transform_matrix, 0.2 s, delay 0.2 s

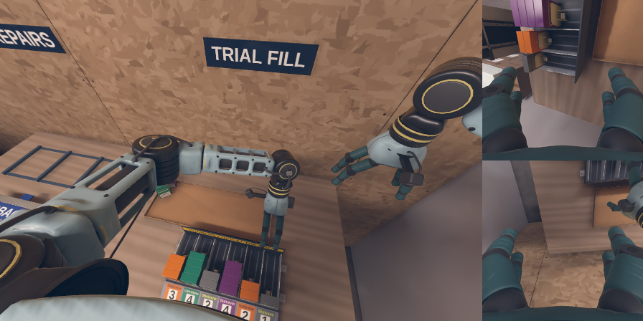R 441 -182 442, 0 0 -100, 0 100 0, 112, tips 19 -66 131, 19 66 131, -19 66 131, -19 -66 131. L 363 -1 221, -39 -3 -92, 92 8 -39, 112, tips 19 66 131, 19 -66 131, -19 -66 131, -19 66 131. Base. Head 17 49. Camera 130 22 785, 63 20 -75, 30 -95 0
right matrix: -1.000 0.000 -0.002 0.441 0.000 1.000 0.000 -0.182 0.002 0.000 -1.000 0.442; gripper: 0.112; thumb: 0.019 -0.066 0.131; index: 0.019 0.066 0.131; middle: -0.019 0.066 0.131; ring: -0.019 -0.066 0.131
left matrix: -0.090 0.916 -0.392 0.363 0.996 0.085 -0.031 -0.001 0.005 -0.393 -0.920 0.221; gripper: 0.112; thumb: 0.019 0.066 0.131; index: 0.019 -0.066 0.131; middle: -0.019 -0.066 0.131; ring: -0.019 0.066 0.131
base: 0.000 0.000 0.000
head: 0.301 0.849

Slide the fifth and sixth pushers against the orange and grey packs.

done
